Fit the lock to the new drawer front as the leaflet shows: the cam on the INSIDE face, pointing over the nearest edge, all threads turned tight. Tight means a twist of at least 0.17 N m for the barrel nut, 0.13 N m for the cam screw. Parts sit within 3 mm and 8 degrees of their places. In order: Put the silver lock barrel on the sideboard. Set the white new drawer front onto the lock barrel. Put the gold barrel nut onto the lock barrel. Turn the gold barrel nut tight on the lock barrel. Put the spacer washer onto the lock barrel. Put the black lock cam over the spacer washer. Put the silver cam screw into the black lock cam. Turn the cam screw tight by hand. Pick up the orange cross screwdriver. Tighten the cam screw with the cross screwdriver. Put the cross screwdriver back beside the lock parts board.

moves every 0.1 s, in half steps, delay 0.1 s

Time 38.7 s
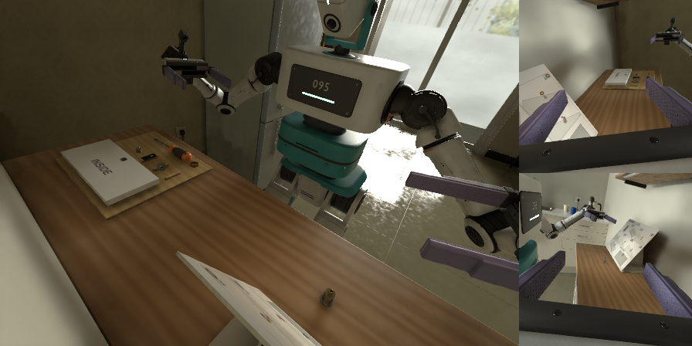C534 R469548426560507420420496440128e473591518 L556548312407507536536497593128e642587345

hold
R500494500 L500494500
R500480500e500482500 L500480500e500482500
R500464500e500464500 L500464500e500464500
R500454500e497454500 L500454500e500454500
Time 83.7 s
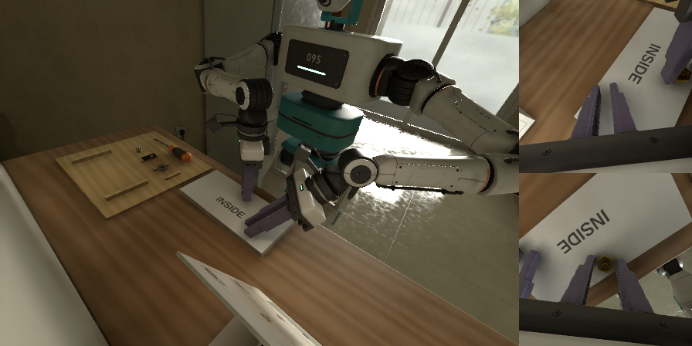C534 R502604378501600502479498598037e468547443 L504605347430571500500500600016e625545340

R500500500499384497500
R499500497499384497500
R501500498498384496500
R498502499498384496500
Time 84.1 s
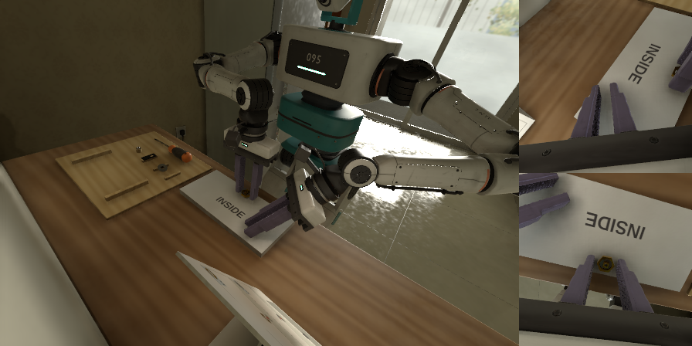C534 R502604378501600502411500547037e467543442 L504605347430571500500500600016e625545340

R498502499498386496500
R498502499497386498500
R500500500497384498500e497496501
R500500500499384497500
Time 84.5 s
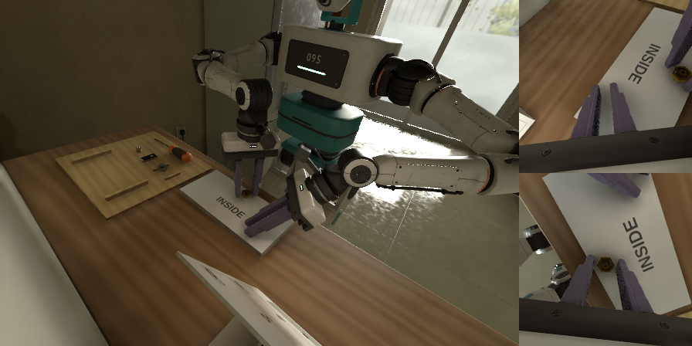C534 R502604378502600502412502453037e466541443 L504605347430571500500500600016e625545340

R500500500499384497500
R499500497498384499500
R498502499498384499500
R500500500499386497500
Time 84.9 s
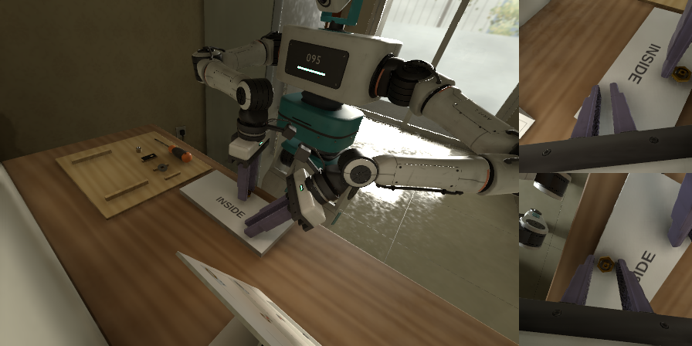C534 R502604378501600502480502402037e466539442 L504605347430571500500500600016e625545340

R498500499498386496500
R498502499498384496500
R500502500499384497500
R501500498499384497500
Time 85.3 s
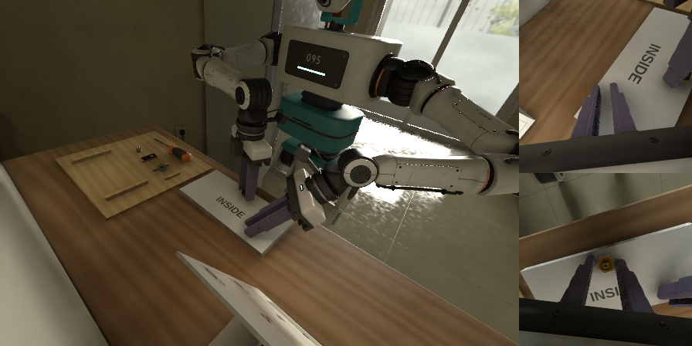C534 R502604378502600502562500421037e465538443 L504605347430571500500500600016e625545340

R499500497498384499500
R498502499498392499485
R500502500498432499500
hold
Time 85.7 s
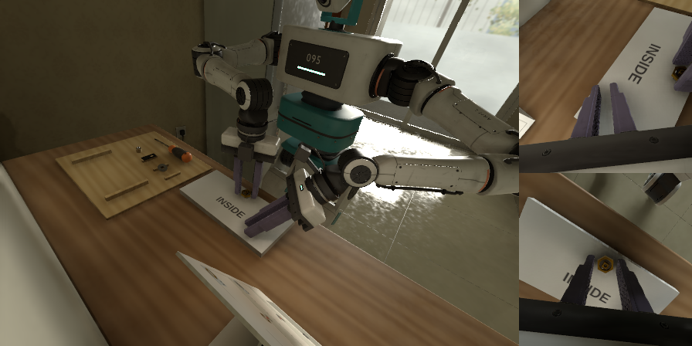C534 R502604378502600502598499480037e465537442 L504605347430571500500500600016e625545340

R498500499
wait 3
R500500500500500500496
hold
hold
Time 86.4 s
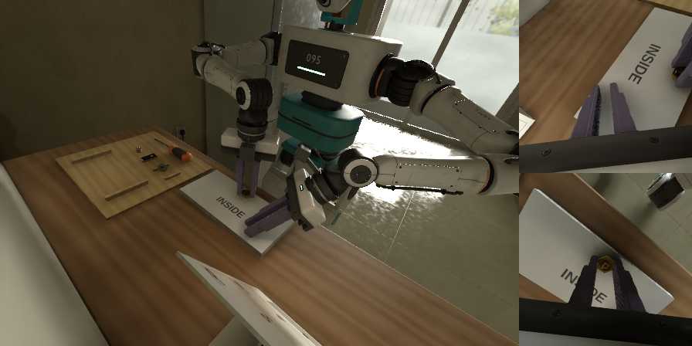C534 R502604378501600501599499483024e465536443 L504605347430571501500500600016e625545340

R500500500502548501500
R500500500503598502500e503510499
R498500499503616502500
R498500499502616501500
